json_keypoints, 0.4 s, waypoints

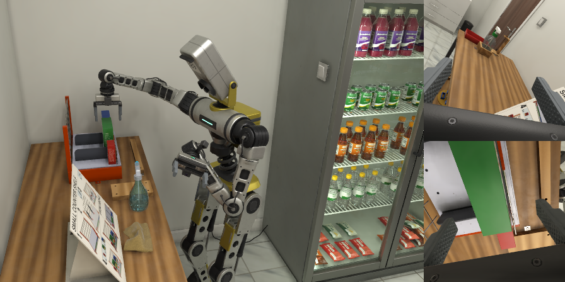R 337 -512 1104, 4 4 -100, -94 35 -2, 101. L 360 239 1133, 57 82 -6, 77 -50 39, 104. Base. Camera 1073 1267 1849, -56 -72 -41, -80 60 4
{"right": {"points": [331.5, -517.1, 1223.7, 393.5, -533.0, 1105.4, 279.7, -490.6, 1102.4]}, "left": {"points": [291.9, 141.1, 1140.8, 407.7, 208.3, 1157.8, 312.8, 270.6, 1109.1]}, "base": [0.0, 0.0, 0.000]}

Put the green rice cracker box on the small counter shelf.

{"right": {"points": [288.3, -430.1, 1246.6, 374.1, -442.6, 1141.2, 254.2, -397.8, 1118.4]}, "left": {"points": [291.7, 141.3, 1140.8, 407.5, 208.5, 1157.8, 312.6, 270.8, 1109.0]}}
